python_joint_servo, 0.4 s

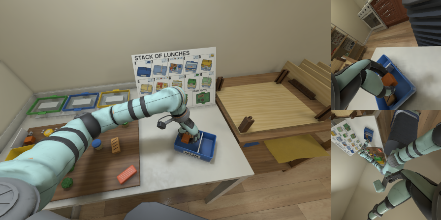R joints 142 135 -76 81 -60 152 -65, 139 -453 630, 38 83 41, -28 53 -80, 81, tips 13 -10 103, 18 89 104, 3 90 105. L joints 56 34 -49 102 103 -95 -1, 423 35 77, 2 17 -99, 9 98 17, 26, tips 13 -21 104, 20 -59 105, 6 -60 105. Torso joints 246. Base. Head 16 42. Camera 135 21 570, 63 21 -75, 28 -96 -4
right.servo_j([2.477, 2.356, -1.318, 1.411, -1.051, 2.646, -1.141])
right.gripper.move(0.081)
right.move_thumb(0.013, -0.010, 0.103)
right.move_index(0.018, 0.089, 0.104)
right.move_middle(0.003, 0.090, 0.105)
left.servo_j([0.980, 0.600, -0.852, 1.787, 1.793, -1.662, -0.011])
left.gripper.move(0.026)
left.move_thumb(0.013, -0.021, 0.104)
left.move_index(0.020, -0.059, 0.105)
left.move_middle(0.006, -0.060, 0.105)
torso.move(0.246)
base.move(0.000, 0.000, 0.000)
head.move(0.281, 0.727)

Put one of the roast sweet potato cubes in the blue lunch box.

left.servo_j([0.949, 0.590, -0.859, 1.781, 1.743, -1.635, -0.012])
left.gripper.move(0.012)
left.move_thumb(0.014, -0.030, 0.102)
left.move_index(0.019, -0.054, 0.104)
left.move_middle(0.006, -0.055, 0.103)
